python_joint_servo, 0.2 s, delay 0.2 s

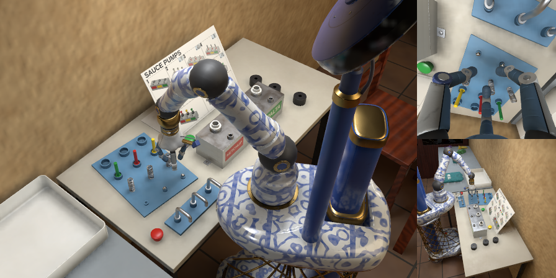R joints -17 30 -41 125 34 36 -97, 407 -111 919, -1 0 -100, 66 75 0, 40, tips 0 -28 146, 24 14 147, -24 14 146. Torso joints 579. Base. Camera 90 937 2153, 13 -68 -72, -99 -17 -1
arm.servo_j([-0.301, 0.529, -0.709, 2.190, 0.591, 0.626, -1.689])
arm.gripper.move(0.040)
arm.move_thumb(0.000, -0.028, 0.146)
arm.move_index(0.024, 0.014, 0.147)
arm.move_middle(-0.024, 0.014, 0.146)
torso.move(0.579)
base.move(0.000, 0.000, 0.000)

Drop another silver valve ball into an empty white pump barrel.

arm.servo_j([-0.288, 0.666, -0.545, 2.147, 0.726, 0.514, -1.697])
arm.move_index(0.024, 0.013, 0.146)
arm.move_middle(-0.025, 0.014, 0.146)
